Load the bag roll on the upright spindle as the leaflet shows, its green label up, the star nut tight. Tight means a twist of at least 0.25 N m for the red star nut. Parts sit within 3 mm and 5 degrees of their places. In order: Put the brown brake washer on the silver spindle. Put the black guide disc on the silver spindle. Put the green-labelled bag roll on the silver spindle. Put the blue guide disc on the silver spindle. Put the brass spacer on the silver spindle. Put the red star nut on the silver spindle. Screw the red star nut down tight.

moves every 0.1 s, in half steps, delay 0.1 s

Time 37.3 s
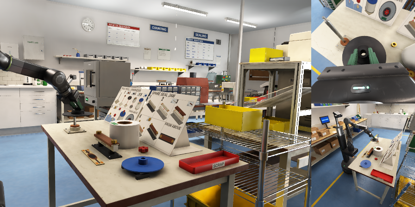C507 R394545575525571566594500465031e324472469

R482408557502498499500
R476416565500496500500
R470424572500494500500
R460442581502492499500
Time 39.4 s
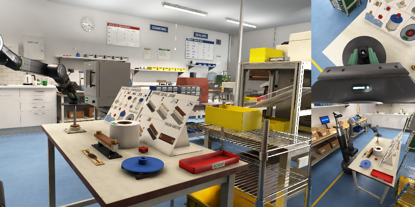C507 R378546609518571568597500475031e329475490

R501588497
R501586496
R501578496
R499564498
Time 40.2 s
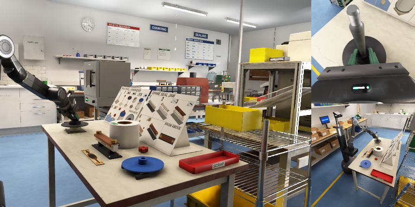C507 R378574609518571568597500475031e333478502

hold
R501498497500500500523
hold
hold
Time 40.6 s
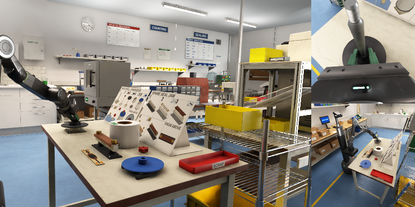C507 R378574609518571568597500475043e333478502

R499500498
R499500498
hold
hold
R496482482
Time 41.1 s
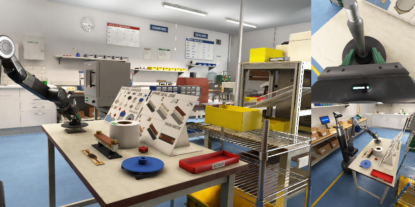C507 R378574609518571568597500475054e333478502

R493462467
R496444451498500501500
R507440440496502501500
R535444435494506502500
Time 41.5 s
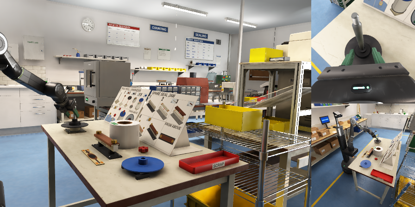C507 R378564599518572567597500474054e330474489

R561454437492510503510
R576466438491514503500
R583474440491514503500
R587482440489514504500
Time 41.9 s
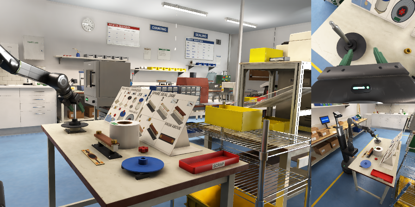C507 R393556586522576561594500466064e330473481

R590484442489514504500
R588486442487512505500
R587488440487512505500
R587488440487514505500
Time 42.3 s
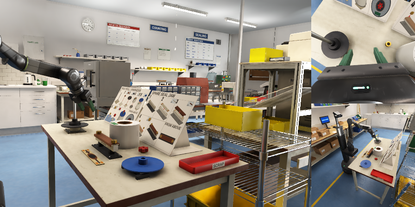C507 R412553573524582552590500457064e334473482

R587488440487514506500
R587490440487512506500
R587492439489512506500
R584494437489512504500
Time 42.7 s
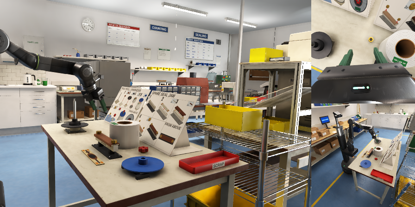C507 R432551559524588542586501449064e342475485

R584492437489510504500
R584494437489510506500
R582496438490512508500
R582500438489512506500
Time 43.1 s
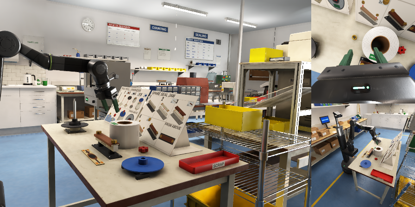C507 R450550545522592533582501442064e354478488

R583504440491512505500
R579516446493510504500
R569526455494508502500
R547530476496506501500
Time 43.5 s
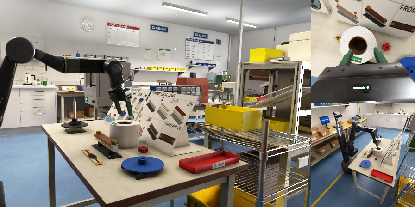C507 R468553534521594526577501436064e367484491

R525528493498502501500
R508516499
R500504500
hold
